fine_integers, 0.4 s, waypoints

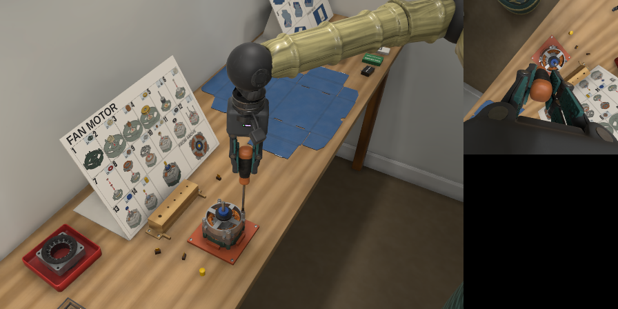R 604 -316 249, 1 0 -100, 89 45 1, 27. Camera 277 323 921, 36 -64 -68, -87 -50 0
60357,-31576,24872,16468,26656,145,2711

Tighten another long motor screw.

60335,-31636,25738,19649,24475,183,28
